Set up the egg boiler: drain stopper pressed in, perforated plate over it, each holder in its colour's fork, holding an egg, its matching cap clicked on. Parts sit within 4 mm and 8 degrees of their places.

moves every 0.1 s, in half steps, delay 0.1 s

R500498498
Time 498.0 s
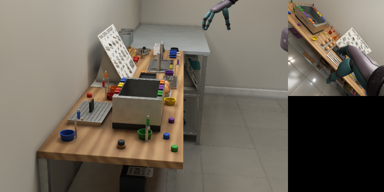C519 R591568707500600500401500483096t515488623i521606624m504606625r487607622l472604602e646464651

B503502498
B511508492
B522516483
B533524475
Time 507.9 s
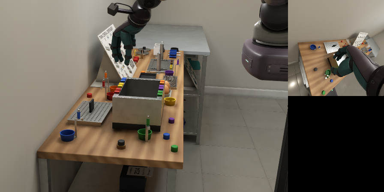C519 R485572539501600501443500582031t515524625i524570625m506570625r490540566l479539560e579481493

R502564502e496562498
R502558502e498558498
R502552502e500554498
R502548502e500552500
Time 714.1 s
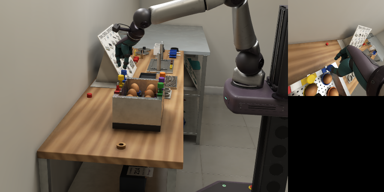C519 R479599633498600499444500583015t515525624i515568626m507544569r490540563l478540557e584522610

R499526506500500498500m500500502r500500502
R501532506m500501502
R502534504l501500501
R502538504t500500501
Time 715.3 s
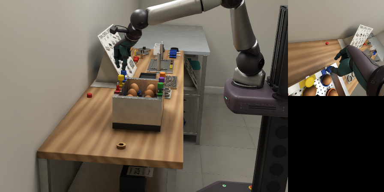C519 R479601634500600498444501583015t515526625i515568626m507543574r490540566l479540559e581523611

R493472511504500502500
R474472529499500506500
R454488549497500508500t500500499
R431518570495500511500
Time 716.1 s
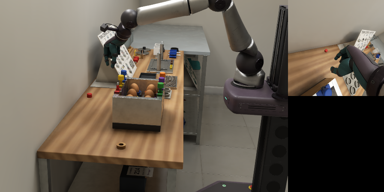C519 R462605649493600495444500583016t515525625i515568626m507543574r490540566l479540559e566530617

R413598588492500515500
R420602581492500513500
R429604574493500511500
R445598560495500509500
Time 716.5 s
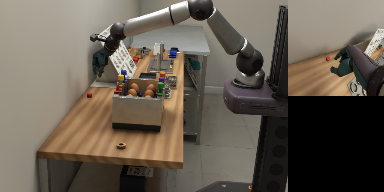C519 R449618660487599492444500583016t515525624i515568626m507543574r490540566l479540559e555538623

R461586544495500507500
R477566525
R488546515
hold
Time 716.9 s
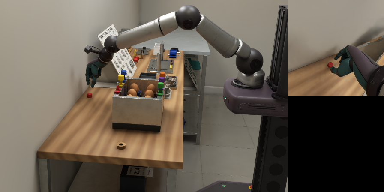C519 R441633668484598489444500583016t515525624i515568626m507543574r490540566l479540559e546548629

R500512502500500502500
hold
hold
hold
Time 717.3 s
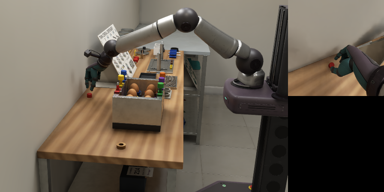C519 R440637669483598488444500583016t515525624i515568626m507543574r490540566l479540559e544550629

R502512502
R502528502
R502540502
R502540500
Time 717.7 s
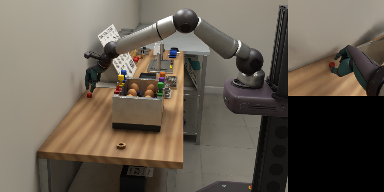C519 R440640669483598488444500583016t515525624i515568626m507543574r490540566l479540559e543552629

R502532500
R502522500
hold
hold
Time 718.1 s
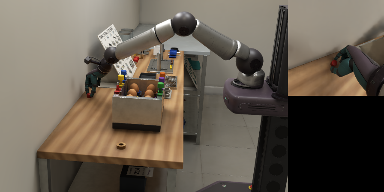C519 R440645669483598488444500583016t515525624i515568626m507543574r490540566l479540559e542554629

R502500502
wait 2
Rt500505500i500494500
hold
Rt500505500i500494500
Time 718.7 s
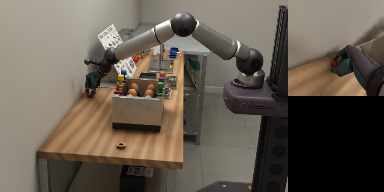C519 R440645669483598488444500583012t515527625i515566626m507543574r490540566l479540559e542555629

Rt500501499i500497499
Rt500506498i501493498m500500499l500500499
Rt501510497i502490497m500500497r500500497l500500497
R502490500t501511497
R502476500i501490497m500500497r500500497
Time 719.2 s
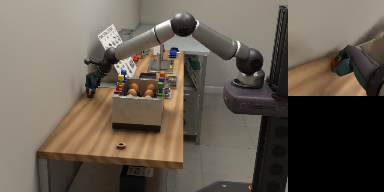C519 R440645669483598488444500583010t515528624i516563625m507544573r490540565l479540558e542555629

R507452491t501510498m500500497r500500497l501501498
R515428478m500500497l501501498
R526408453m500500497r500500497l500501498
R539394428
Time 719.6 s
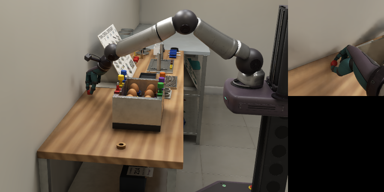C519 R440639668483598488444500583009t515529624i515563625m507544569r490540561l479540555e544551628

R547390407m500500497r500501497l500500498
R555394392
R560400384m500500497r499501498l500501498
R563406379
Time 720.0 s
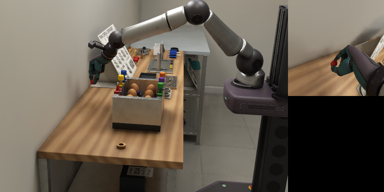C519 R447622654482598488443500582009t515529624i515563625m507544566r491541558l479541553e555540620

R565412375
R566418373m500501498r500501499l500500499
R568424371
R568428369500502500500
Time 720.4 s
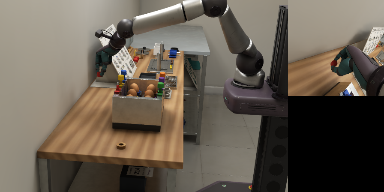C519 R457608634482598488444500583009t515529624i515563625m507544563r490542557l478542552e569531611

R568434367
R568440365
R568452369
R563464381
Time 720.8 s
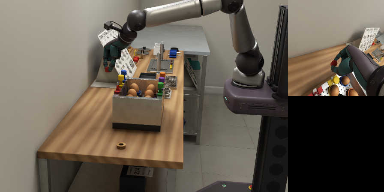C519 R468597612482598489444499583010t515529624i515563625m507545562r490542556l478542551e582527604

R552486401
R539512428
R525528457
R515534480
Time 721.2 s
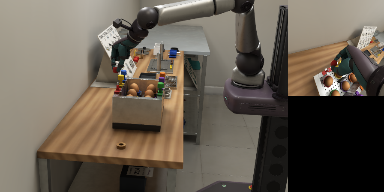C519 R477594594482598489444499583010t515529624i515563625m507545562r490542556l478542551e589527598

R507526493
hold
hold
hold
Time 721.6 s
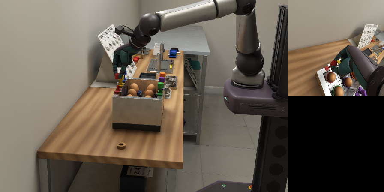C519 R478598592482598489444499583010t515529624i515563625m507545562r490542556l478542551e590528597

R502500502
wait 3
R502506502
R502514504
R502520504500500498500
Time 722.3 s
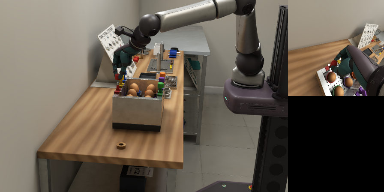C519 R478599592482598489444500583010t515529624i515563625m507545562r490542556l478542551e589528597

R502520504
R502518502
R502514502
hold
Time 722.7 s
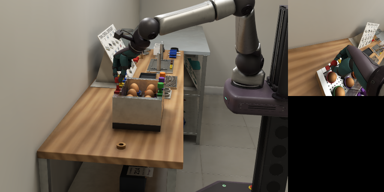C519 R478603592483598489444500583010t515529624i515563625m507545562r490542556l478542551e588529596

hold
hold
hold
R502502500t500505499i501495499
R502506500t499500500i500499500
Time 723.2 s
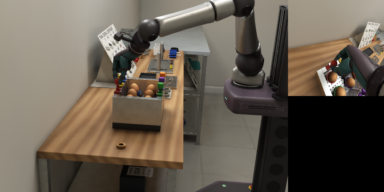C519 R478603592483598489444500583010t515528624i515563625m507545562r490542556l478542551e588529596

Rt500498500i500502500
R502500502t500496500i500504500
R502482502
R500466504500500498500i500503500m500500501r500500501l500500501
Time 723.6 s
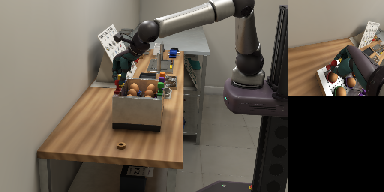C519 R478604592483598489444500583016t515525624i515567626m507545562r490542556l478542551e588529596

R493464511507500489500t501500500m500499506r500500503l501498503
R483472520515502478500t500501500r500499503l501498505
R479484524517500472500m499500506r500498507l500499503
R481494524517500474500m499501504r500499505l500500502
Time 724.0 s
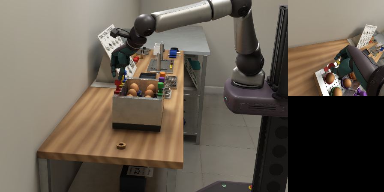C519 R476599595492600495445500583016t515525624i515568626m507544568r490541560l478540555e583531597

R490506517510500481500m500501504l500500502
R497516510m500500502r500500502
R499526506m500500502r500500502l500500502
R500530504m500500502
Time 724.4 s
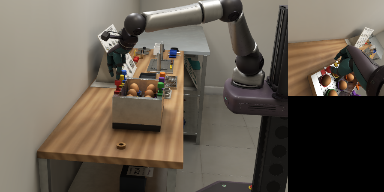C519 R475601597500600500445500583016t515525624i515568626m506544572r490540564l478540557e578534596

R502534504r500500501l500500502
R502536504502500500500
R502536504m500499501l501500501
Rl501499501
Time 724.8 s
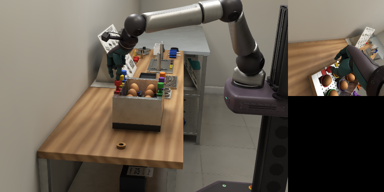C519 R475601597500600498444501583015t515525624i515568626m506544574r490540566l478540559e577535597

R502536504
Rt501500501
hold
Rt501500502
R502530502
R502520502
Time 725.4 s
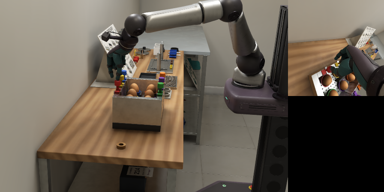C519 R475601597500600498444502583015t515526624i515568626m506543574r490540566l479539560e577535597

R502512502t501499501
R502502502
R506484503
R510460503
